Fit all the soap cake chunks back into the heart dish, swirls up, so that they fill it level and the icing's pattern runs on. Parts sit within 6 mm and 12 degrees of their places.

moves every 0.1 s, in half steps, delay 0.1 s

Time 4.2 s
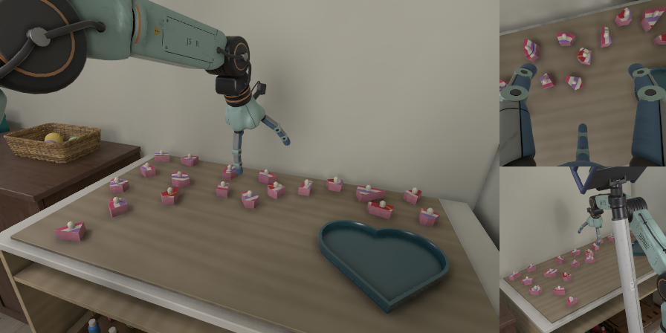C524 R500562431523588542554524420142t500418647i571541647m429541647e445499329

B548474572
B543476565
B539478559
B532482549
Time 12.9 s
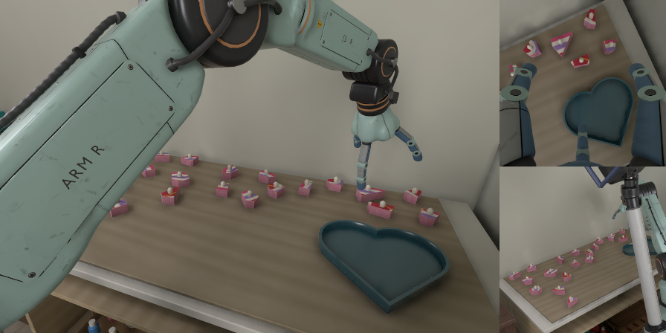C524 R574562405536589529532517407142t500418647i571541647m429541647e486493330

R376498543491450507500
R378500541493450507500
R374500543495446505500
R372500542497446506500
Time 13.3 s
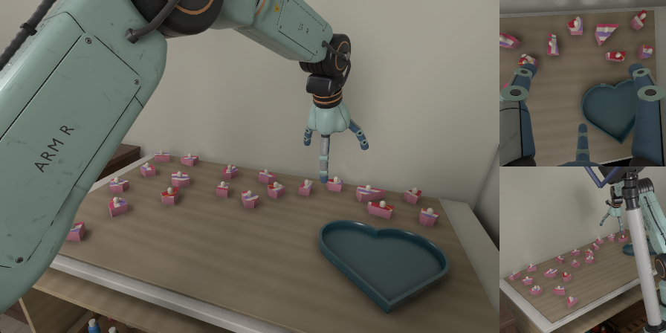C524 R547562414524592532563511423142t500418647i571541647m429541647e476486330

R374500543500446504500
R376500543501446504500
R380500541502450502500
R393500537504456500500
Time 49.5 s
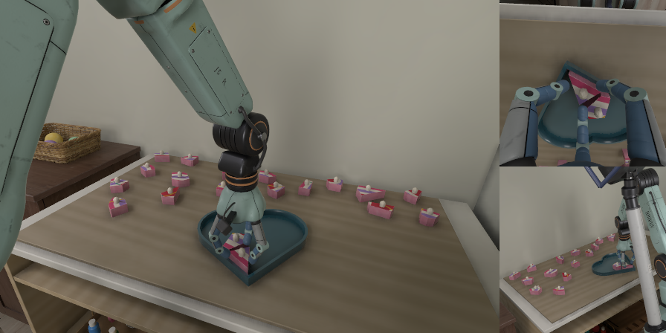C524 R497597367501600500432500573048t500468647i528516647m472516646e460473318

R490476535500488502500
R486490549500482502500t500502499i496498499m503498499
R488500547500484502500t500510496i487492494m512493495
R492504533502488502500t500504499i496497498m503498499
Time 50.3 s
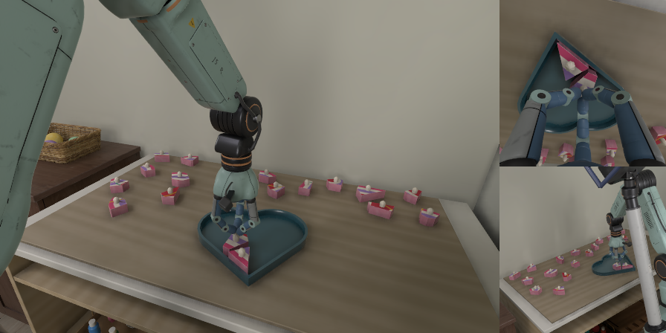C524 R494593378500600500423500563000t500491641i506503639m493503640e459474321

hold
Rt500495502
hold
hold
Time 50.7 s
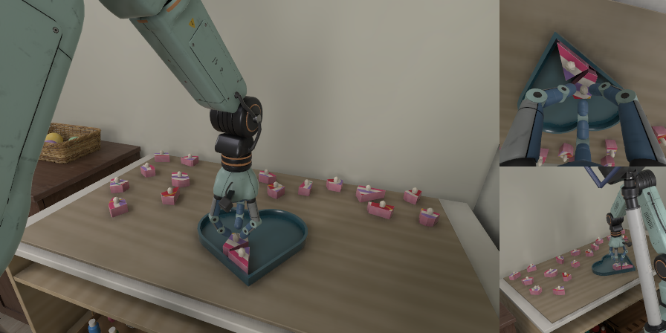C524 R494593378500600501423500563024t500480646i517510646m483510646e459474321

R499506506
R499514510
R499518508
R500520504
R500522500t500505498i494496497m506496497
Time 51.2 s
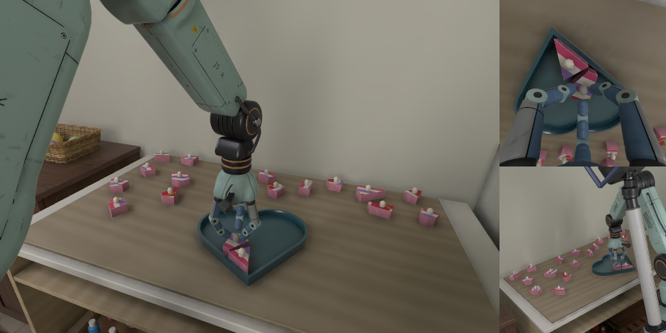C524 R494596379500600500423500563025t500479646i517510646m483510646e460476323

R500520500t500502500i499499500m502499500
R500512500t500506498i493495497m507495497
Rt500511495i485491492m515491492
Rt500519490i476486484m524486484
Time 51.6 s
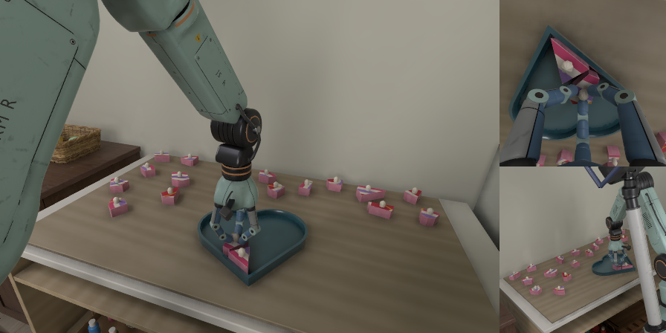C524 R494599379500600500423500563017t500483645i514508645m486508645e461476324

Rt500517491i477488484m523488484
hold
Rt500515492m521489485
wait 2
R500482500
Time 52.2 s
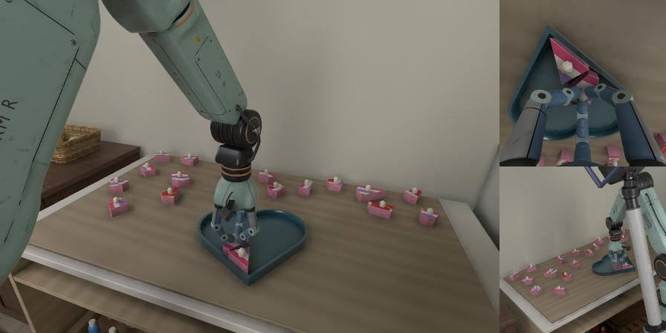C524 R494599379500600500423500563008t500488643i511505643m489505643e461477325

R500464500500502500500
R502462496500518500500
R503470492500532500500
R503482494500530500500
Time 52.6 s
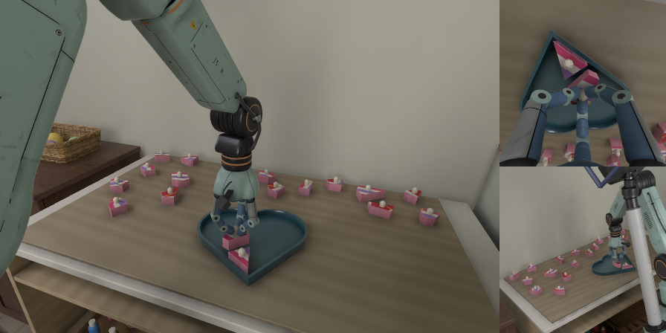C524 R494592378500600501431500572008t500488643i511505643m489505643e459474321

R502492496500522500500
R502500498
R500504498
hold
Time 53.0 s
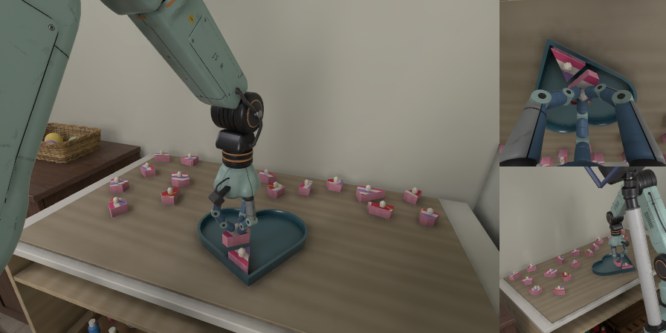C524 R495591378500600501438499579008t500488643i511505643m489505643e459473320

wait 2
R502502498
R502506496502500502500
R500512498
R500516500
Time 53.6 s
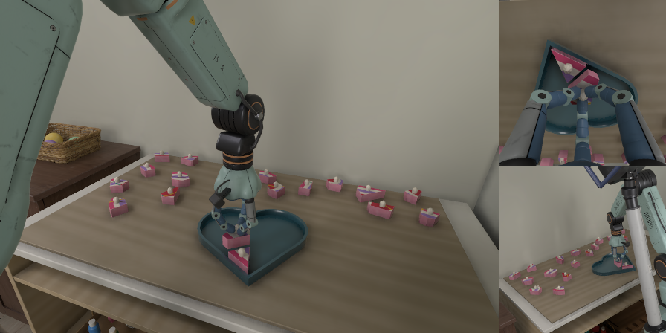C524 R495593377499600501438498579008t500488643i511505643m489505643e460474320

R500520500
R500522498
R499522496
R499518494
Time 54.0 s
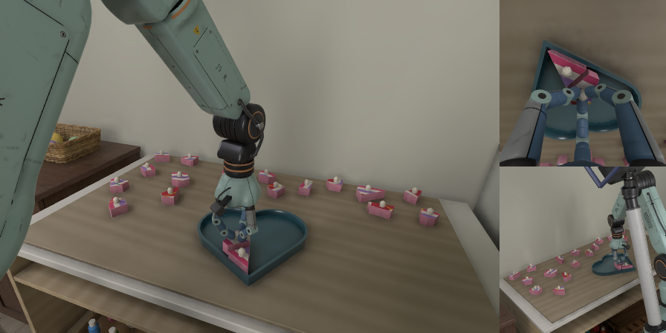C524 R495597377499600501438498579008t500488643i511506643m489505643e461475322

R499512494
R499506496
R498504498
hold
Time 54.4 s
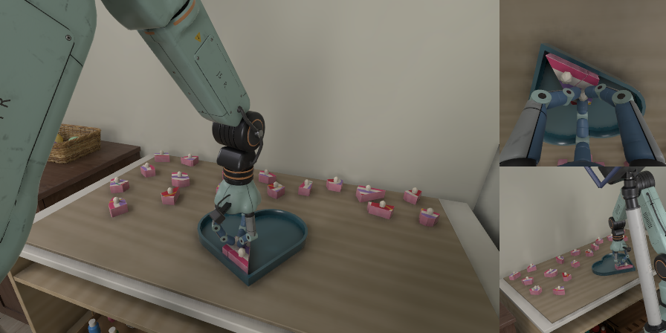C524 R495599376499600502438498579008t500488643i511506643m489505643e461476323

hold
Rt500507496i488494493m512494493
Rt500500499i499500500m501500500
Rt500498500i502501500m498501500
Rt500496500i504502500m497502500
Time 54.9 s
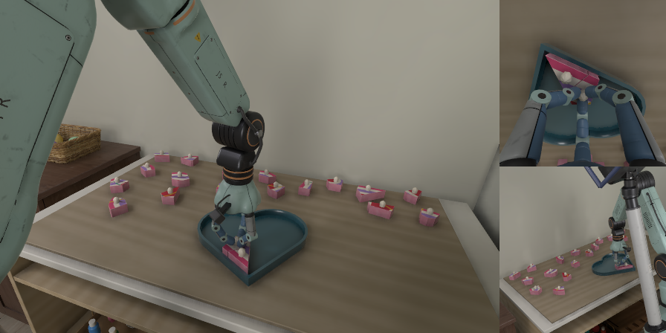C524 R495599376499600502438498579010t500487643i512506644m488506644e461475323

R500504498t500488501i511506501m490506501
Rt500481503i516509502m484510502
Rt500479504i518510503m482511503
Rt500481504i516509503m484510503
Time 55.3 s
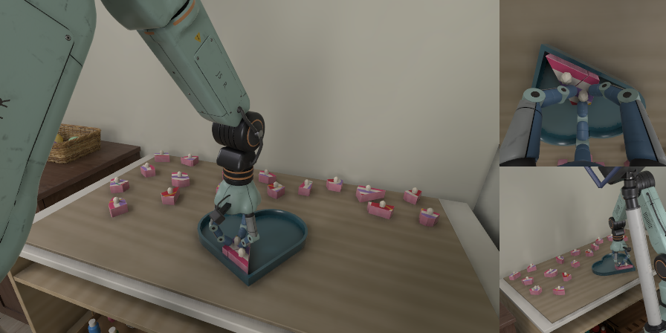C524 R495599376499600502438498579033t500476644i522512644m478512644e461475323

Rt500484503i512508502m488508502
Rt500487503i509506502m500500501
Rt500489503i505504502m505497500
Ri496498501m506496500
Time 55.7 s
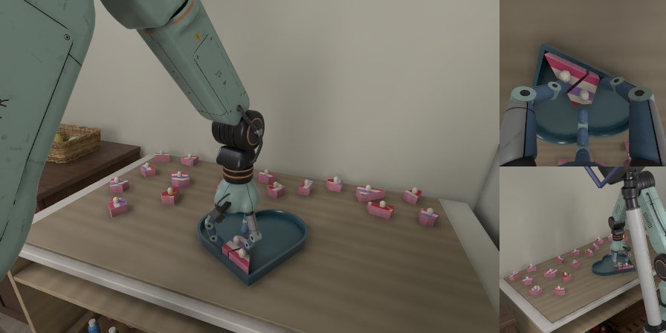C524 R495599376499600501438499579059t500466645i535520647m467519647e461475323

Rt500491503i492495500
Rt500492503
hold
Rt500493503i498499499
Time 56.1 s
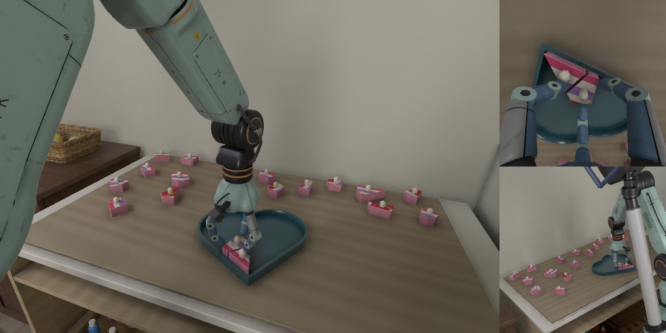C524 R495598376500600501438499579051t500466646i529517647m472516647e461475323

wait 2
Rt500493502
R500508498
R500498498
R500480498t500494502
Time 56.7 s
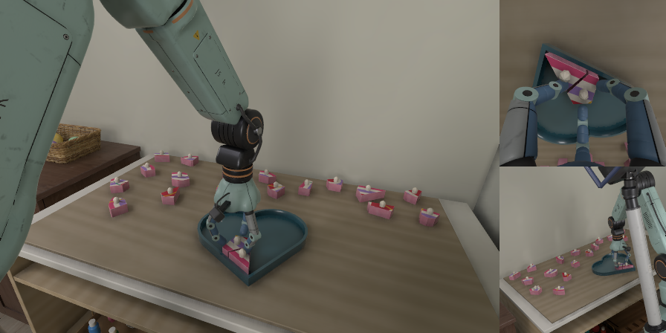C524 R495598376500600501438499579051t500463648i528516646m472516647e461475322

R496468514t500513500i490494500m510494500
R491472543502502500500t500517498
R487484575t500511498i497498500m504498500
R484492597t500510496i491495496m510495496
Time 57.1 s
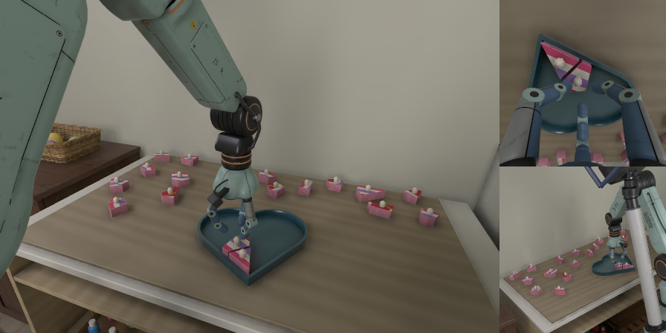C524 R493592385499600502439498579031t500476647i520512647m480511647e460476324

R481496606t500502499i499499499m501499499
R478500610t500508497i490494496m510494496
R480502610500502500500t500513495i484491492m516491492
R480500610t500518491i479488487m521488486
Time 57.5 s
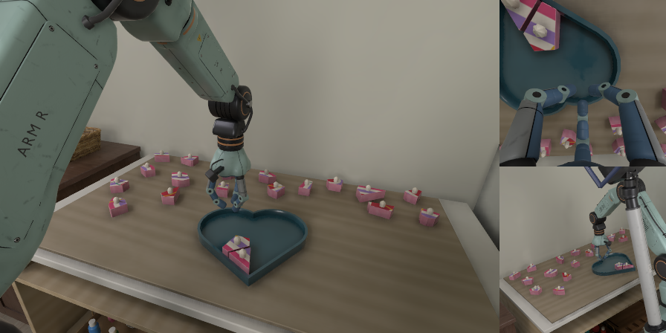C524 R489592405499600501439499579017t500482644i514508644m487508644e461483334

R480500610t500494503i507504504m493504504
R480500608t500489506m488508507
R481502606502502498500
R481506604
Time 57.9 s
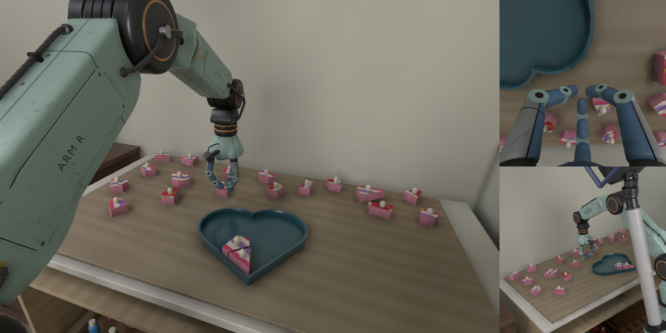C524 R484592430499600500440499580018t500481646i514508645m486508645e461497349

R483510589t500499500
R490514563
R495514540
R498510520
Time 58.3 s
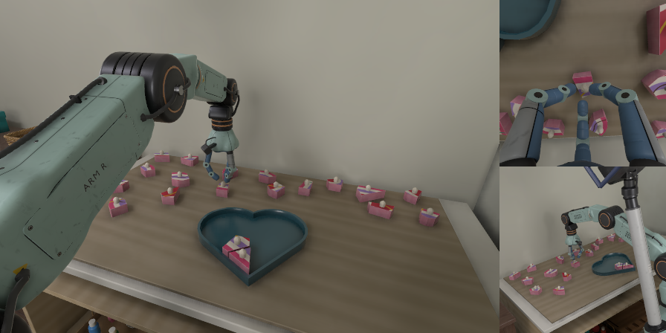C524 R480594446500600500440500580024t500480646i517510646m483510646e460517361

hold
hold
hold
hold
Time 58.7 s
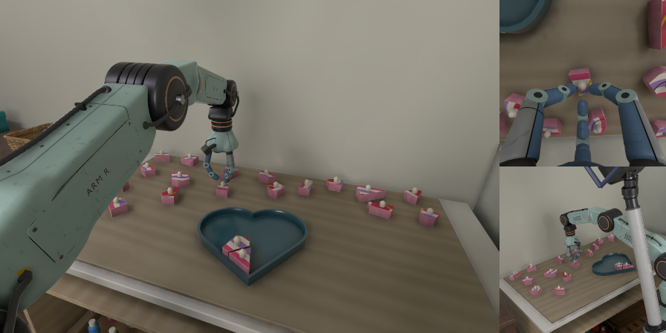C524 R480595448500600501440499580024t500480646i517510646m483510646e460520363

R500516496
R501532494
R500532496t500504498i495497498m506497497
R500522498t500502500i499499500m502499500
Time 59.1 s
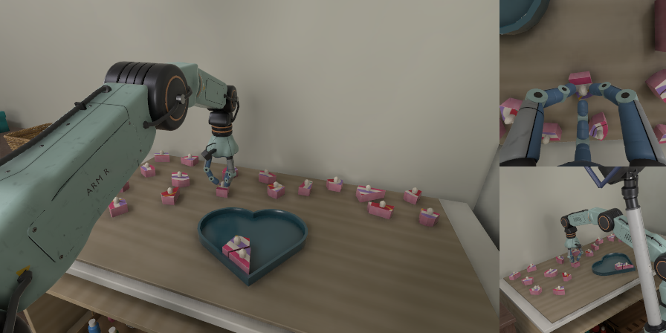C524 R480599447500600501440499580024t500480646i517510646m483510646e460520363

R500512500t500505498i494496497m507496497
Rt500510496i488493493m512493493
Rt500513494i484491491m516490490
Rt500512494i484491490m516491490
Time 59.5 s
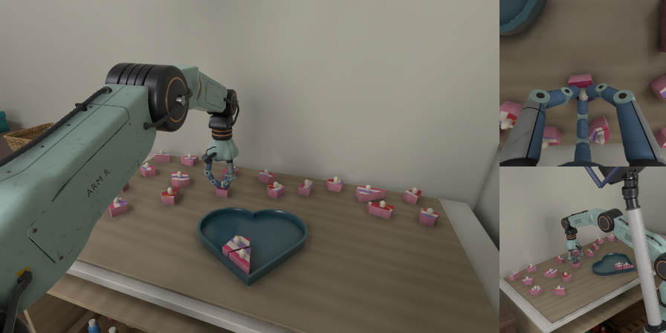C524 R480601447500600501440499580010t500487643i512506643m489506643e460521363

Rt500514493i479489486m521489486
Rt500514492i478489485m522489485
Rt500514492
Ri478489485
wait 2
R499486490500504500500
R501468474500506500500
R505462442500514500500
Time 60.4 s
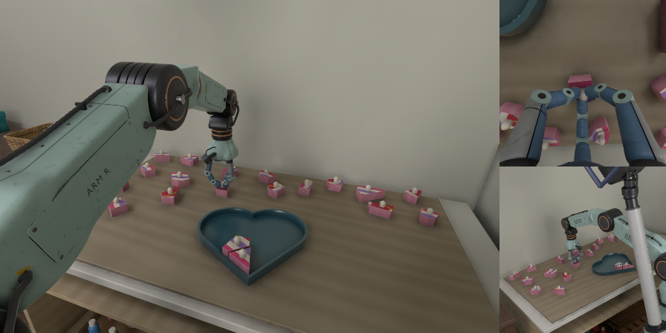C524 R480599445500600501442499581008t500488643i511506643m489505643e460516361

R509468408500524502500
R510478390500528502500
R508488386498528500500
R508496386498528500500
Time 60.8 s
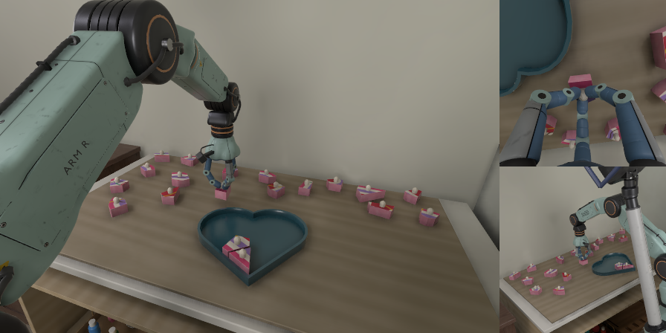C524 R482594429500600502454498589008t500488643i511506643m489505643e460498350

R508498384498530500500
R510498386498530500500
R510498390498528502500
R509492398498526502500
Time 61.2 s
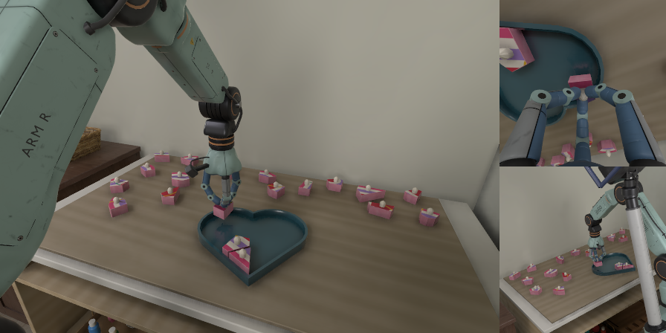C524 R484593404500600502475498597008t500488643i511506643m489505643e459482334

R507488412498522500500
R504490434498516500500
R503496458498510500500
R502502480498506500500
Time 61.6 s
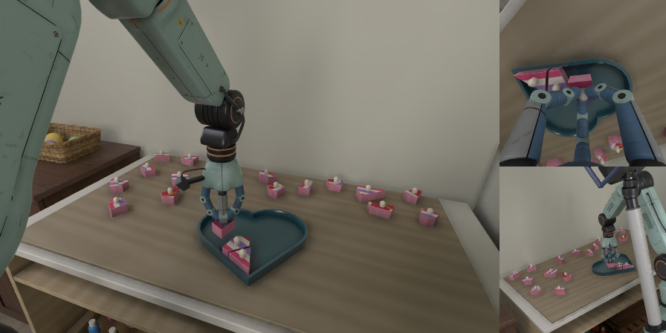C524 R486591385500600502491498600008t500488643i511506643m489505643e457474322

R501504494
hold
R500502502i477490485m522490485
hold
